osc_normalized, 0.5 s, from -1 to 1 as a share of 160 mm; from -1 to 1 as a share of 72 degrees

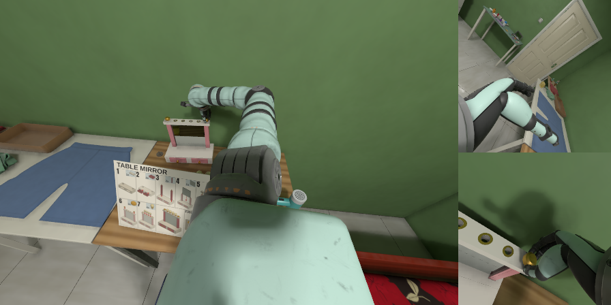R 255 -768 253, 0 1 -100, -9 -100 -1, 19, tips 11 24 104, 19 57 105, 4 55 104. L 406 109 363, 48 -88 1, -84 -46 29, 81, tips 13 10 103, 18 -89 104, 3 -89 105. Base. Head -80 45. Camera 29 -81 721, 9 -70 -71, -98 -17 5

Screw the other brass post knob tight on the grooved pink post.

[0.003, -0.010, -0.003, -0.006, 0.000, -0.710, 0.90, 0.004, -0.015, 0.008, -0.005, 0.011, 0.002, -0.001, 0.007, 0.000, 0.008, -0.002, -0.004, 0.000, 0.000, 0.000, -1.00, 0.000, 0.000, 0.000, 0.000, 0.000, 0.000, 0.000, 0.000, 0.000, 0.000, 0.000, 0.000, 0.000, 0.000]
